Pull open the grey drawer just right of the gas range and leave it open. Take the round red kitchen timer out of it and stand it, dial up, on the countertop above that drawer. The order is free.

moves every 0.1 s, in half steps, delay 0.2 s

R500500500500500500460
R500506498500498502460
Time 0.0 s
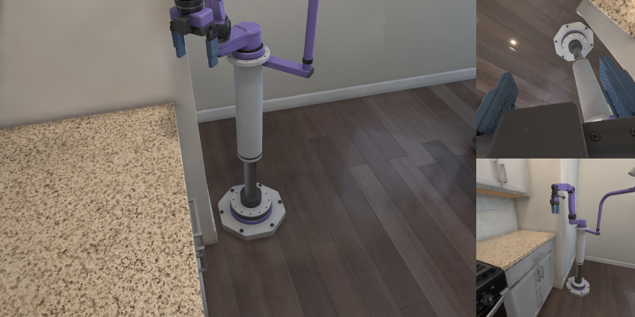C544 R471614465500600500416500554094e478554532

R501516494501496504460
R503532483502492510500
R504552475503488518460
R503568469504484524475
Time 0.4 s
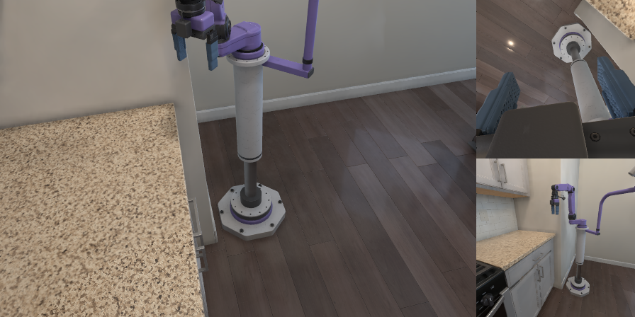C544 R471616463498600500415498552074e478554531

R504578463504480526500
R505582460504480526500
R503582461505480528500
R503582461503480528500
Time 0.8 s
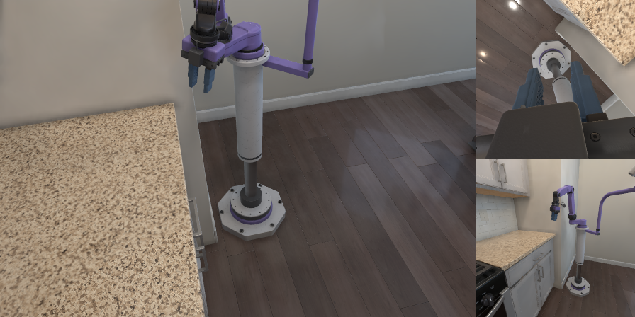C544 R472632456480598503410480540033e481556521

R507582458503480528500
R507580458505480528500
R505580459505480528500
R505580459503480526500
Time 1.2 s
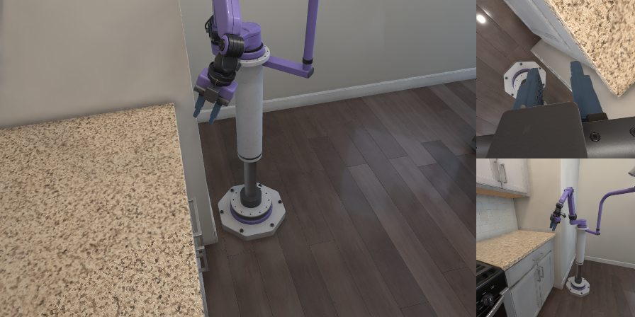C544 R473651447458591501412459525033e487562505

R505580459503478526500
R505578459505478528500
R507578458505480528500
R507580458504480526500
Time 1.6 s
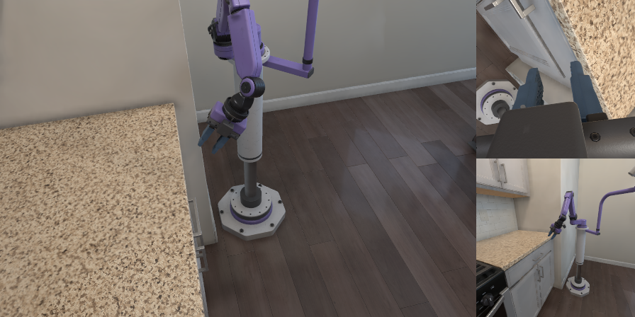C544 R474671436438579496421439507033e498577484

R507578458504480526500
R507574460504480526500
R506566462502482524500
R505550473501486518500
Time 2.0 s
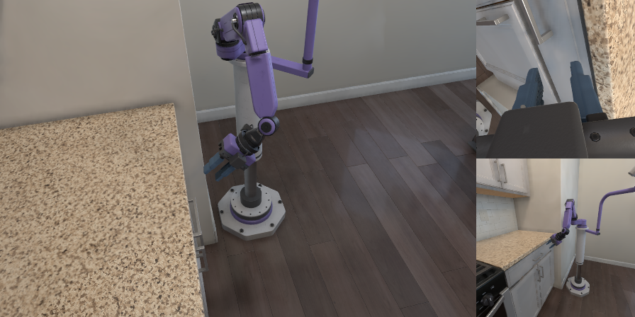C544 R475687428426567489434425495033e505592474

R503532483502492510500
R500516490501496504500
R499506496500498502500
hold
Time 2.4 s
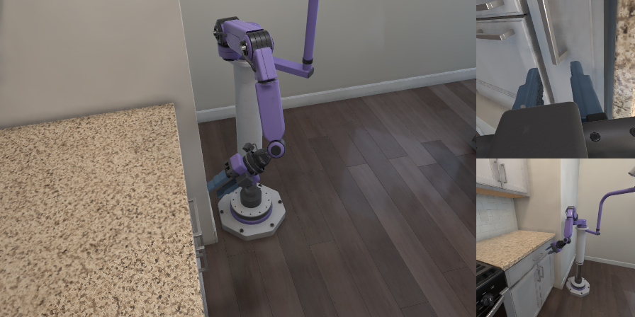C544 R476696423420558483444418489033e510607468

hold
R500500498
R493508493
R483516485499500504500
R467530471497500509500
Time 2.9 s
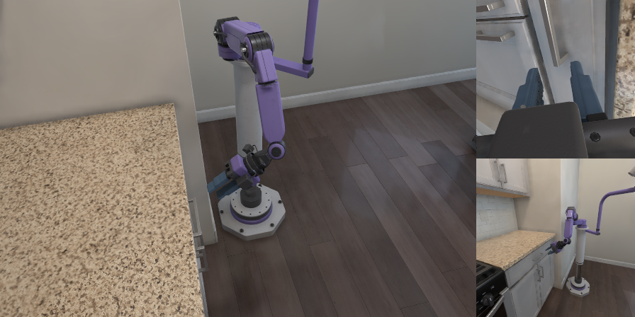C544 R476697422420557483444418488033e510608467

R453542462498500511500
R447542463498500511500
R452534468498498511500
R461524476497498509500
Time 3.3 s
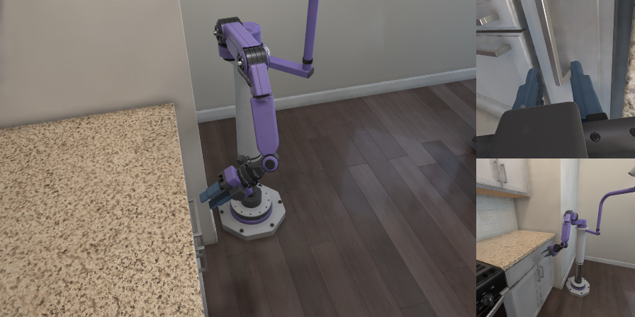C544 R467705416416552483450414489033e505622463

R473516486
R487508494
R497500496500500500500
R500500500
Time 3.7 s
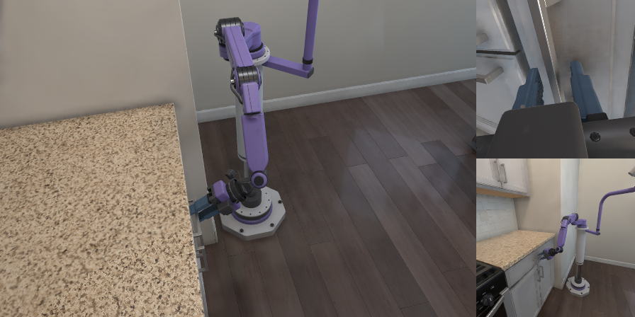C544 R460709411414547482454412490033e502629462

hold
hold
hold
R502500500500500500466
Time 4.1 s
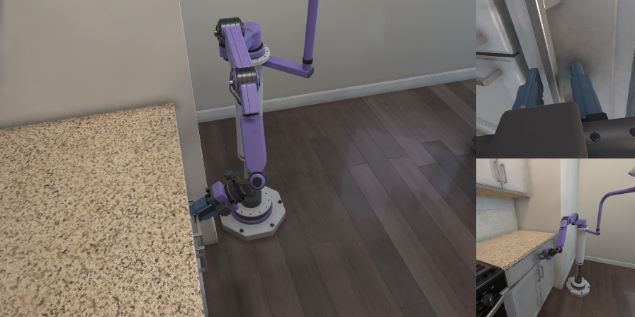C544 R460709411414547482454412490033e502629462

hold
R500500500
hold
hold
hold
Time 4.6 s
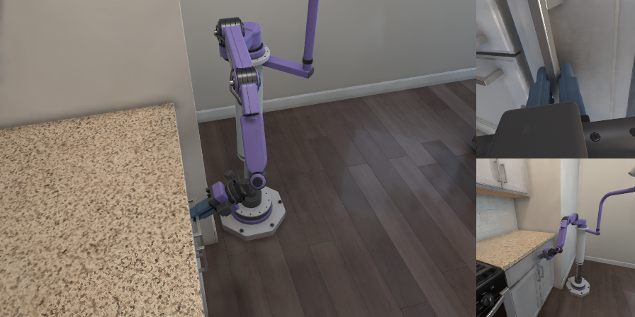C544 R460709411414547482454412490013e502629462

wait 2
R511498502501500496500
R521498504502500487500
R530500507504500479500
R536500508505500471500
R542500509507500468500
R546502510507500468500
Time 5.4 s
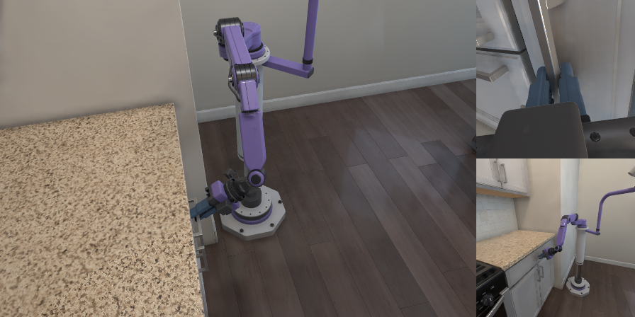C544 R461710411418554482447416488013e501625462

R546502510505500469500
R546502510505500473500
R551500511504500479500
R561500512502500486500
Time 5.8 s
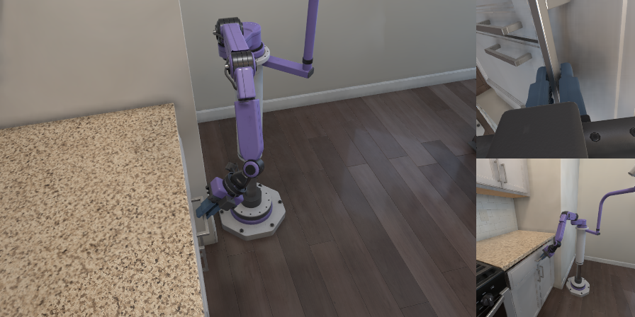C544 R468710413434574486427433484013e500615463

R578500517
R593500518
R603500522
R607500522
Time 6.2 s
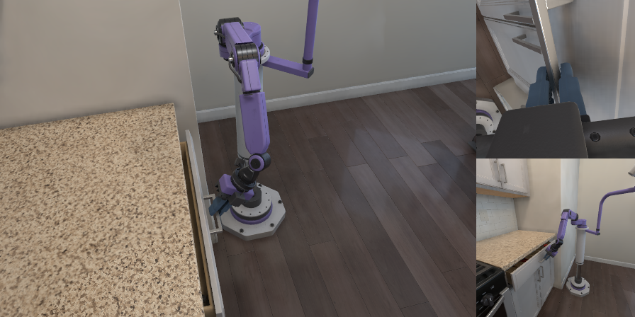C544 R478710415440579488423439483013e504612464

R607500522
R607500522
R607500522
R609500521
